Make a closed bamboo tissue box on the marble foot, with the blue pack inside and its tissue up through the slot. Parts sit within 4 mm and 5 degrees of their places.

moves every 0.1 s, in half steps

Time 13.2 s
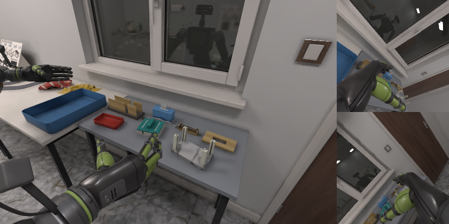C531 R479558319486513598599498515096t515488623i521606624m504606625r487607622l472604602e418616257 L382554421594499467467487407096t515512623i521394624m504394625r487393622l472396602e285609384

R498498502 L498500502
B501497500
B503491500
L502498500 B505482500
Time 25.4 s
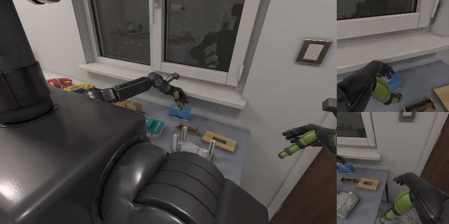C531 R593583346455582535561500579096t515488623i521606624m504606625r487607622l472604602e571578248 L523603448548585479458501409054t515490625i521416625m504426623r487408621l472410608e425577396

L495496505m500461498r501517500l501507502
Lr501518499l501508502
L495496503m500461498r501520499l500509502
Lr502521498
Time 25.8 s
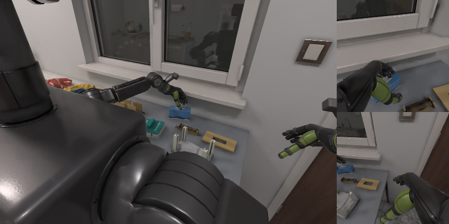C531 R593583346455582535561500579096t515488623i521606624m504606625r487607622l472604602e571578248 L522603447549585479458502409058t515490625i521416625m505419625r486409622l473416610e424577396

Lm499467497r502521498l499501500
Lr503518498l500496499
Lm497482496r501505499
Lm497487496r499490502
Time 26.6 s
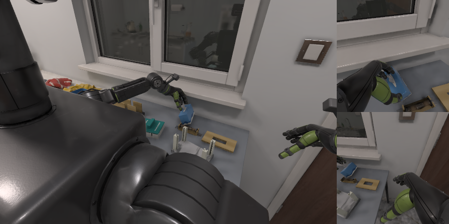C531 R593583345455582535561500579096t515488623i521606624m504606625r487607622l472604602e571578248 L522603446549585481458503409065t515490625i521416625m504405626r488417621l473414609e423578396

Lm498498497r500497500
Lm498497498
L497498516t500503500i500497500m498493498r500494500l500498500
L502496511m498492498r500494500
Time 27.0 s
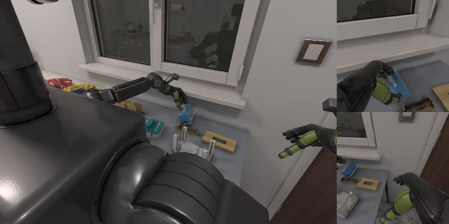C531 R593583346455582535561500579096t515488623i521606624m504606625r487607622l472604602e571578248 L522603447549585481458503409062t515491625i521415625m504411625r487415621l473414609e423578396

L509492506r500494500
L512488502m498492498
L515484499t500501500m499493498r501496500
L514474491m500494498
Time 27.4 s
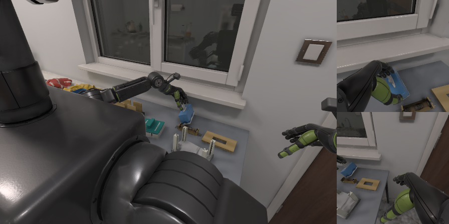C531 R593583346455582535561500579096t515488623i521606624m504606625r487607622l472604602e571578249 L523602446549585480460502409066t515493625i521413625m502410625r486412622l473412609e425577396

L510462480
L493454466m501496499r502498500
L480454459m501500500r502500500
L481470472m501503501r502501500
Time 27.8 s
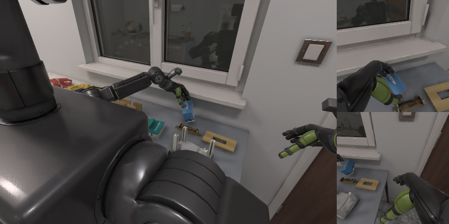C531 R594583346454582535561500579096t515488623i521606624m504606625r487607622l472604602e571578248 L524594440548585480458502409070t515494625i521413625m504405624r487409622l473412609e422576397

Lm500504501
Lm499505501r502501500
Lm499505501r501501500
Lm499505500r501501500
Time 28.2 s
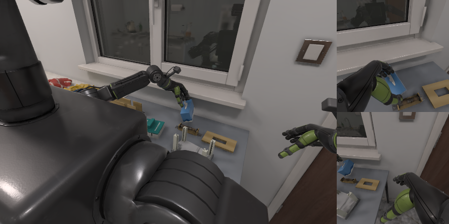C531 R594583346454582535561500579096t515488623i521606624m504606625r487607622l472604602e571578248 L523593438548585479458502409068t515494625i521413625m505409625r488411622l473412609e421576397

Lm499505500r501501500
hold
Lm499504500
hold
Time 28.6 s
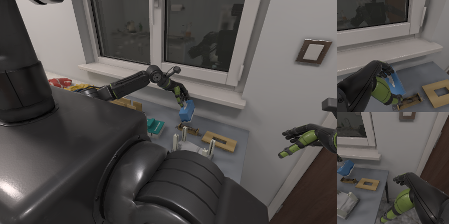C531 R593583346455582535561500579096t515488623i521606624m504606625r487607622l472604602e571578248 L523593438548585479458502409066t515494625i521413625m505413625r488413622l473412609e421576397

hold
Lm498502500r501498500
Lm498501500
hold
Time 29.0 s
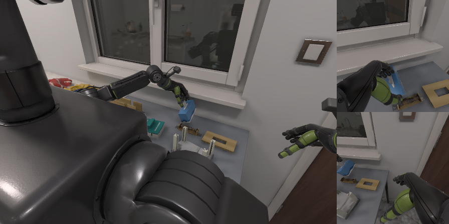C531 R594583346455582535561500579096t515488623i521606624m504606625r487607622l472604602e571578248 L523593438548585479458502409065t515494625i521413625m504413625r487413622l473412609e421576397

hold
Lr501498500
hold
hold
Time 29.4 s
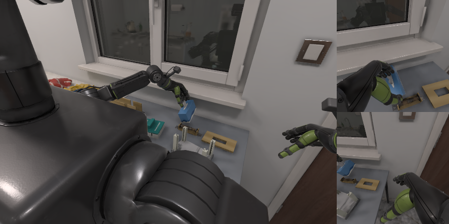C531 R594583346455582535561500579096t515488623i521606624m504606625r487607622l472604602e571578248 L523593438548585479458502409066t515494625i521413625m504413625r487413622l473412609e421576397

Lm499501500r502498499
Lm499500500
L491498502504506503500r502497499
L478500510507516506500r502498500
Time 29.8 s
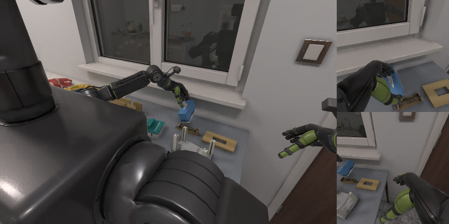C531 R594583346455582535561500579096t515488623i521606624m504606625r487607622l472604602e571578248 L522593439547586479456502410066t515494625i521413625m504413625r487412621l473412609e421576397

L469500514509522508500
L466500515509524508500
L467500512511524508500
L467502512510524510500r502500500
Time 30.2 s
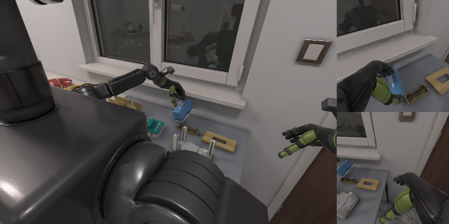C531 R593583346455582535561500579096t515488623i521606624m504606625r487607622l472604602e571578248 L516594442537590478441504419066t515494625i521413625m504413625r488411621l473412609e417574399

L470502508508524510500m498501499
L471504502508524510500
L472504496511524508500r501500501
L473504492511524508500e487490505
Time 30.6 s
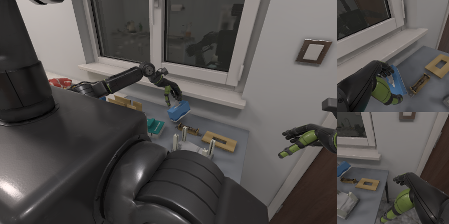C531 R594583346455582535561500579096t515488623i521606624m504606625r487607622l472604602e571578248 L509596442526594478427505432066t515494625i521413625m504413625r488411621l473412609e415572400

L473504490508526510500
L474504488508526510500m499500500r502501500
L476508489509522508500
L482510490507516507500
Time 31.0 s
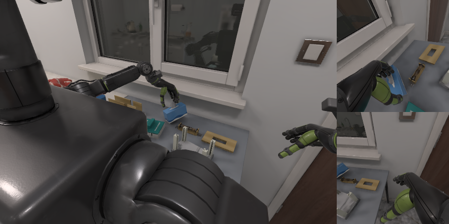C531 R594583346455582535561500579096t515488623i521606624m504606625r487607622l472604602e571578248 L504597440516597480416503446066t515494625i521413625m504413625r488412622l473412609e412571400

L491512496503510505500m499500501
L504512503
L513512507500502500500r501501499
L518512510
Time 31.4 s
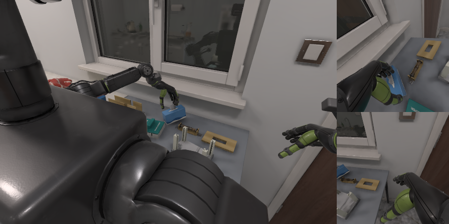C531 R593583346455582535561500579096t515488623i521606624m504606625r487607622l472604602e571578248 L504601441512597481413502451066t515494625i521413625m504413626r488412622l473412609e414572400

L518512510m499499500
L516512510
L511508506
L504502503
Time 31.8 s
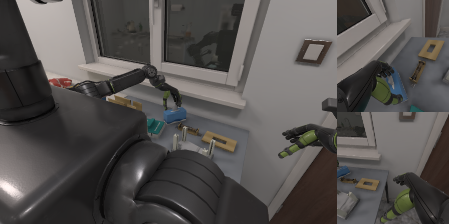C531 R594583346455582535561500579096t515488623i521606624m504606625r487607622l472604602e571578248 L508603443512597481413501451066t515494625i521413625m504413626r488412621l473412609e419571399

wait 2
Lr501500501
hold
Lm500499500r500500501
Lt500503500i500497501m500498500r500502500
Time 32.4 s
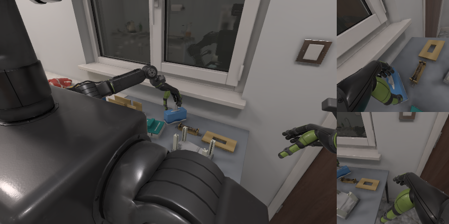C531 R593583346455582535561500579096t515488623i521606624m504606625r487607622l472604602e571578248 L508603443513597481413502451066t515494625i521413625m504413626r487412622l473412609e419571399

Lt500508500i501491501m501493500r500514495l501509502
Lt500514499i502488500m501486500r501539478l504533496
Lt500515498i502489499m502483500r502544456l507549473
Lt500511498i502490498m501487499r503530455l504537453
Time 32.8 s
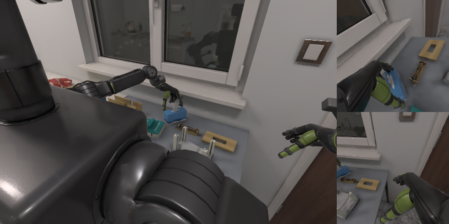C531 R594583346455582535561500579096t515488623i521606624m504606625r487607622l472604602e571578248 L508604443513597481413502451095t515509624i523399626m506398626r489456588l479457594e419571399

Ll501514460
Ll499499477
Ll500499493
Lr500499495l501500496
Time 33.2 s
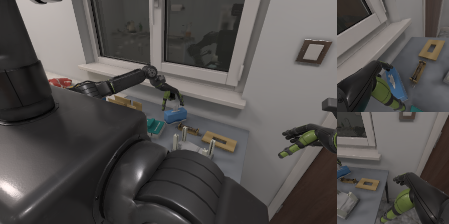C531 R594583346455582535561500579096t515488623i521606624m504606625r487607622l472604602e571578248 L508604443513597481413502451096t515512623i524394624m506394625r490461570l478461561e419571399

hold
Lr500500498
Lr500500499
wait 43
L498472500
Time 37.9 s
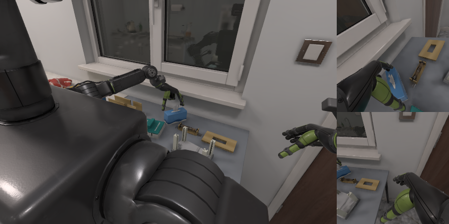C531 R594583346455582535561500579096t515488623i521606624m504606625r487607622l472604602e571578248 L508603443513597481413502451096t515512623i524394624m506394625r490460566l479461559e419571399

L498448500500498500500
L502444502500494498500
L501458504499488496500
L501474504499478494500
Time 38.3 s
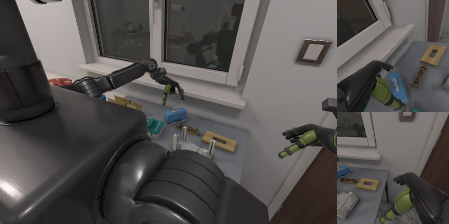C531 R594583346455582535561500579096t515488623i521606624m504606625r487607622l472604602e571578248 L509594444515597481415503447096t515512623i524394624m506394625r490460566l479461559e419567401

L499488504497468493500
L500498502497464493500
L501498504497464493500
L503498505497466493500e492502500
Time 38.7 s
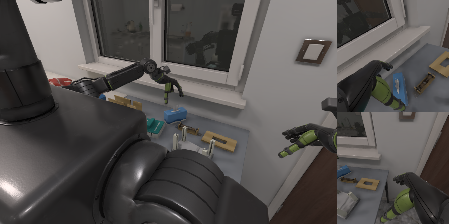C531 R593583346455582535561500579096t515488623i521606624m504606625r487607622l472604602e571578248 L510593445524596485432505427096t515512623i524394624m506394625r490460566l479461559e416569401

L503498505498466491500
L501498504498466491500
L502500502497466493500
L502500502497464493500
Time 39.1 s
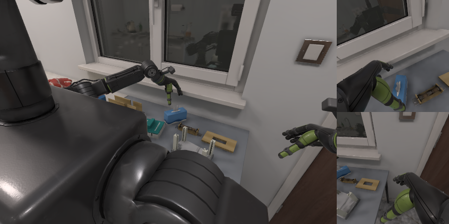C531 R593583346455582535561500579096t515488623i521606624m504606625r487607622l472604602e571578248 L511593446533594490453507412096t515512623i524394624m506394625r490460566l479461559e415571400

L504500503497464493500
L503500505497466493500
L503502505498466491500
L503504505498464491500
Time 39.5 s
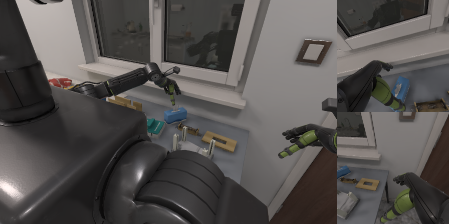C531 R594583346455582535561500579096t515488623i521606624m504606625r487607622l472604602e571578248 L512593448539592498478507403096t515512623i524394624m506394625r490460566l479461559e418573399

L504504503497464493500
L503504505497466493500
L504504503497466493500e526502493
L503504505497464493500
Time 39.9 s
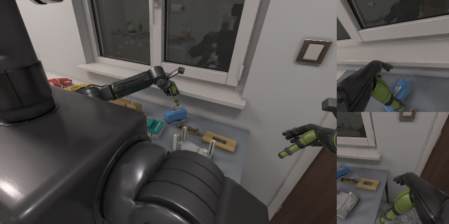C531 R594583346455582535561500579096t515488623i521606624m504606625r487607622l472604602e571578248 L514595449544590507505506400096t515512623i524394624m506394625r490460566l479461559e423575397

L504504503497464493500
L504506503497464493500
L503506505497466493500
L505506505497466493500
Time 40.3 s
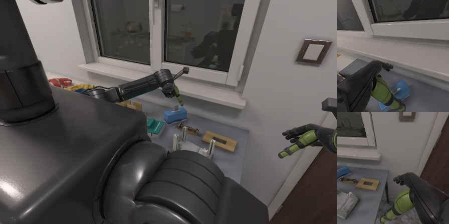C531 R594583346455582535561500579096t515488623i521606624m504606625r487607622l472604602e571578248 L515596451545587517531503405096t515512623i524394624m506394625r490460566l479461559e430575395

L504506503497468493500
L502500500499480496500
L498498500500492498500
hold
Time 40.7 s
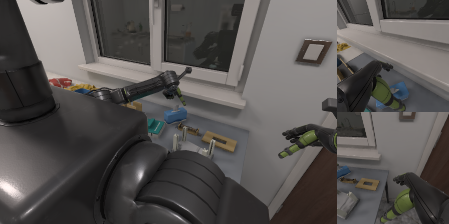C531 R594583346455582535561500579096t515488623i521606624m504606625r487607622l472604602e571578248 L516597452545586524546500411096t515512623i524394624m506394625r490460566l479461559e435575393

hold
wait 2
Li499500500r500500503l500500501
Li498500500m499500500r499500521l501502513
Li498500500m498500500r497477548l499492536
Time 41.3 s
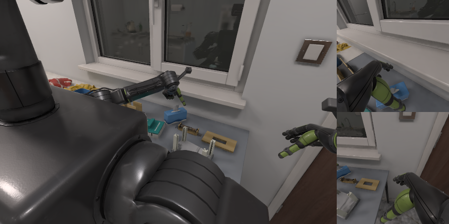C531 R594583346455582535561500579096t515488623i521606624m504606625r487607622l472604602e571578248 L516597452545586524546501411096t515512623i523394624m506394625r490461572l479463563e435576393

Li498500500r496445551l495461547
Lr498441532l491435529
Lr500457508l494445506
Lr501481498l498470493
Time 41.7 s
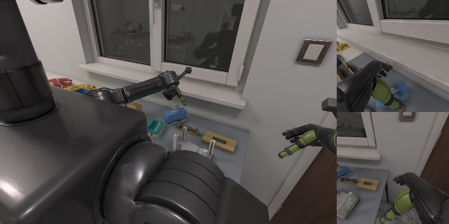C531 R594583346455582535561500579096t515488623i521606624m504606625r487607622l472604602e571578248 L516597452545586524546501411096t515512623i521394624m504394625r487402623l472405607e435576393

Lr500491498
Ll500496498
Lr500498500
hold
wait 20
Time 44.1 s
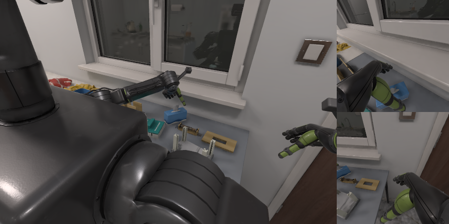C531 R594583346455582535561500579096t515488623i521606624m504606625r487607622l472604602e571578248 L516597452545586524546501411096t515512623i521394624m504394625r487393622l472395602e435576393

L503524505t500483501i500511501m500512500r500511500l501508504
L509550508t500482501i500512501m500513500r500512500l501509505e512508492
L511558506t500485501i500514500m500513500r500511500
L507550506i500505500r500510500l500507503
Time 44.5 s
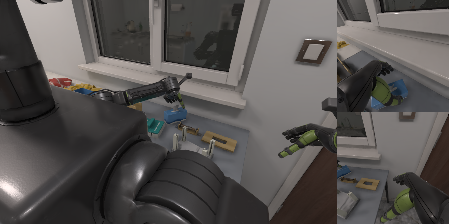C531 R594583346455582535561500579096t515488623i521606624m504606625r487607622l472604602e571578248 L518605453545586524546501411074t515495624i521407625m504406625r487405622l472404606e437577392

L504544503i500506500m500505500r500505500l500507503
L498536500t500495500i500502500m500501500r500507500l500507502
L498534498t500491500i500504500m500501500
L496532499t500490500i500510500m500510500r500510500l500510500
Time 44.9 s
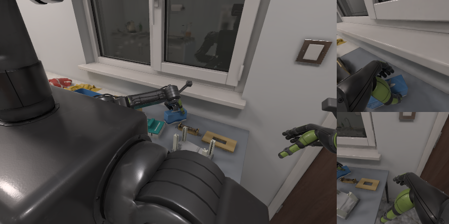C531 R593583346455582535561500579096t515488623i521606624m504606625r487607622l472604602e571578248 L519615454545586524546500411064t515490624i521412625m504410625r487413622l473412609e438581389

L498518500t500489500i500513500m500512500r500512500l500512500
Lt500490500i500512500m500512500r500512500l500511500
Lt500496500i500507500m500512500r500507500l500504500
Lt500498499i500501500m500499500r500501500
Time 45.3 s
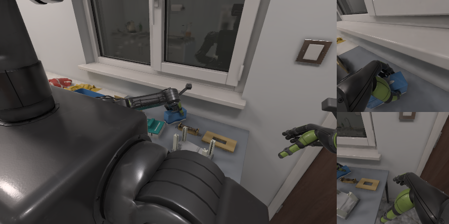C531 R593583346455582535561500579096t515488623i521606624m504606625r487607622l472604602e571578248 L519617454545586524546501411046t515484625i521423626m504423625r487424622l472424609e438582389

Lt500491499i500502500r500501500l500499500
Lt501484497i500504499m500498499
Li500506499m500502499r500502499
Lt500485498i500510499m500505500l500502500
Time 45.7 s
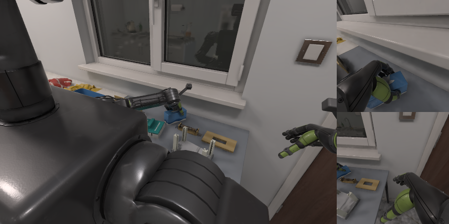C531 R594583346455582535561500579096t515488623i521606624m504606625r487607622l472604602e571578248 L519617454545586524546501411045t516481624i521421625m504421625r487423622l472424609e438582389

Lt499487498i500511499
hold
L496492499t500486497m500503499r501502500
L496466499i500509499
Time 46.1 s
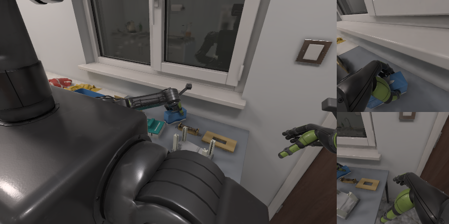C531 R594583346455582535561500579096t515488623i521606624m504606625r487607622l472604602e571578248 L519617454545586524546501411045t515482624i521423626m504423625r487424622l472425609e438582389

L498436500500504500500
L498408502500516500500e485464525
L496396501500530500500e475460532
L496396497500536500500e470460528
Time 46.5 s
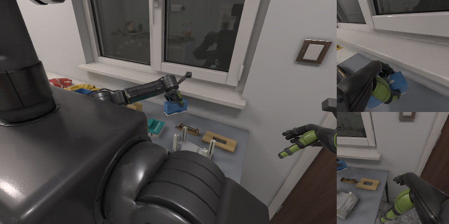C531 R594583346454582535561500579096t515488623i521606624m504606625r487607622l472604602e571578248 L519600454547586518535501406045t515482624i521423626m504423625r488424622l472425609e434575394

L501406486500538500500e475464523
L507434457500538500500e476482516
L513466427498536498500
L519486408498536498500
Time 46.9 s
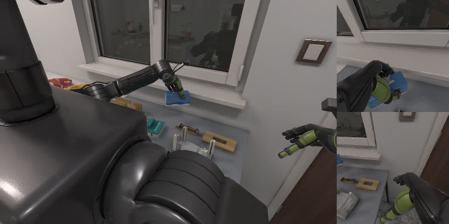C531 R593583346454582535561500579096t515488623i521606624m504606625r487607622l472604602e571578248 L521586444551586504508500400045t515482624i521423626m504423625r488424622l472425609e428572397

L521494400500538500500
L521498396500538500500
L521500396498536500500e495514495
L521500396498536500500e501510496
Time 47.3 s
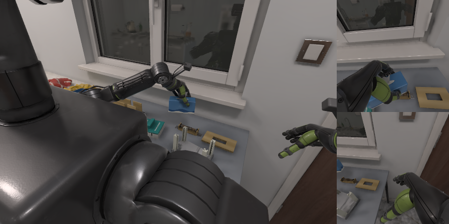C531 R594583346454582535561500579096t515488623i521606624m504606625r487607622l472604602e571578248 L526586422550586491481500402045t515482624i521423626m504423625r488424622l472425609e426576396

L521496396500538498500
L521498396500538500500
L521498396498536500500
L521498396498536500500
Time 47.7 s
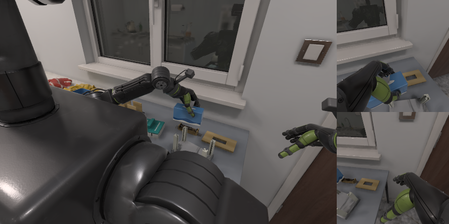C531 R594583346455582535561500579096t515488623i521606624m504606625r487607622l472604602e571578248 L531586399545586477455500411045t515482624i521423626m504423625r488424622l472425609e428579394

L521498400500536500500
L517506416500526500500
L511514437498512500500e517508489
L505510466498504498500
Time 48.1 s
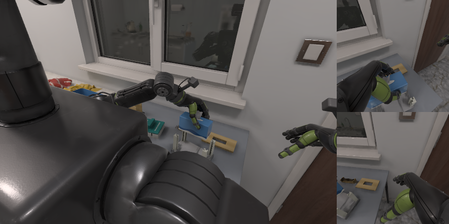C531 R594583346455582535561500579096t515488623i521606624m504606625r487607622l472604602e571578248 L535588381540586469439500421045t515482624i521423626m504423625r488424622l472425609e433581392

hold
hold
hold
hold
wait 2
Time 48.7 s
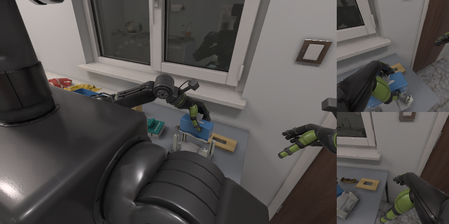C531 R594583346455582535561500579096t515488623i521606624m504606625r487607622l472604602e571578248 L536589379540586469438500421045t515482624i521423626m504423625r488424622l472425609e433581392

L496496499
hold
Lt499486498r499502500l501501500
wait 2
L496504497502504500500
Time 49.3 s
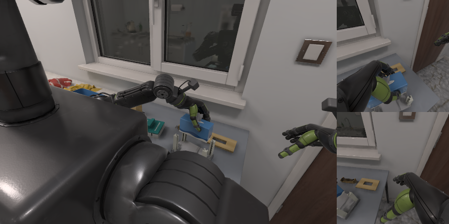C531 R594583346455582535561500579096t515488623i521606624m504606625r487607622l472604602e571578248 L536589379540586469438500421045t515483624i521423626m504423625r487424622l473425609e433581392

L495508493504506501500
L495512493504506501500
L495510493502506500500
L497506495
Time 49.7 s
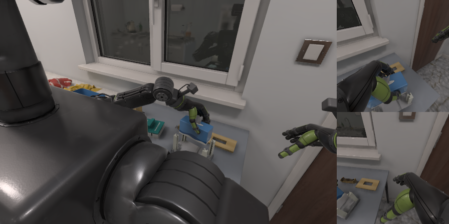C531 R594583346455582535561500579096t515488623i521606624m504606625r487607622l472604602e571578248 L535591378538587469435501424045t515483624i521423626m504423625r487424622l473425609e432582392

L496500497502502500500
L496502499
L498506500
L498510500
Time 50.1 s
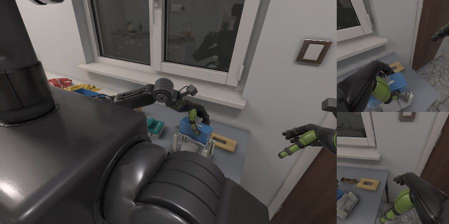C531 R594583346455582535561500579096t515488623i521606624m504606625r487607622l472604602e571578248 L535592378538587469434502425045t515483624i521423626m504423625r487424622l473425609e431582391

L498512498t501485498i499508499m500502500r501502499l499500500
hold
L496500499
hold
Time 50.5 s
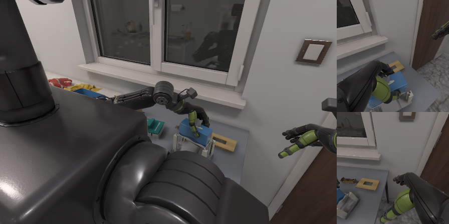C531 R594583346455582535561500579096t515488623i521606624m504606625r487607622l472604602e571578248 L535594378538587469434502425045t515482624i520422626m504422625r488424621l472425609e431584391

hold
L498524500498502500500
L498552498496502497500
L498568498
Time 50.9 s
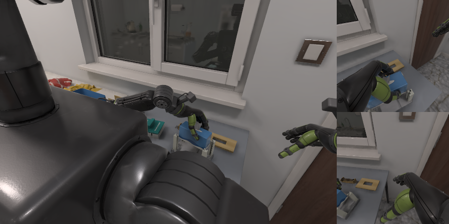C531 R594583346455582535561500579096t515488623i521606624m504606625r487607622l472604602e571578248 L535600378538587467434501425045t515482624i520422626m504422625r488424621l472425609e429587390

L498568498
L498554500r500501500l501501500
L496536499
L496516499
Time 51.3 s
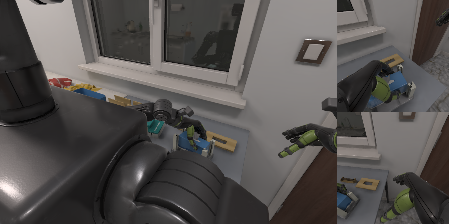C531 R594583346455582535561500579096t515488623i521606624m504606625r487607622l472604602e571578248 L535612378538586467433501425045t515482624i520422626m504422625r487423622l472425609e427593386

hold
hold
L498498500t500489498i500507499
Lt500496500i500502500m500501500r500501500
Lt500501500i500499500m500499500r500499500l500499500
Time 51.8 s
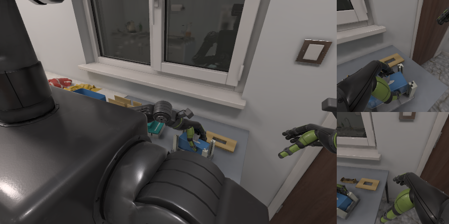C531 R594583346455582535561500579096t515488623i521606624m504606625r487607622l472604602e571578248 L535613378538586467434501425046t515483625i520422626m504422625r487423622l473425609e426593386

Lt500503500i500497500m500497500r500496500l500496500
Lt500504500i500495500m500494500r500494500l500494500
Lt500510500i500490500m500491500r500491500l500488500
Lt500508500i500494500m500494500
